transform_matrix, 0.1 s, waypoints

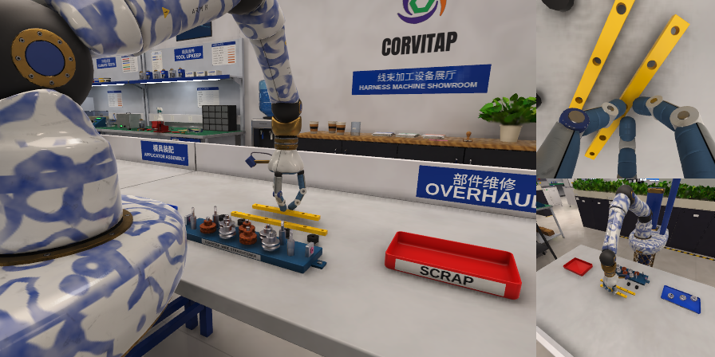R 614 12 858, -1 0 -100, 100 -1 -1, 11, tips 0 -8 147, 13 10 147, -12 10 147. Base. Camera -94 -361 1111, 84 50 -22, 52 -86 0
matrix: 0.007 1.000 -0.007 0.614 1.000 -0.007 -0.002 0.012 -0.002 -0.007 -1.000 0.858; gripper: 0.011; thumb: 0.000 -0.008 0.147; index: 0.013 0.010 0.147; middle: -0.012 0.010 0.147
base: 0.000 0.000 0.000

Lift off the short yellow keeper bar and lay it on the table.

matrix: 0.001 1.000 0.001 0.615 1.000 -0.001 -0.002 0.012 -0.002 0.001 -1.000 0.844; gripper: 0.000; thumb: 0.000 0.007 0.138; index: 0.011 -0.001 0.144; middle: -0.009 -0.002 0.142
base: 0.000 0.001 0.000
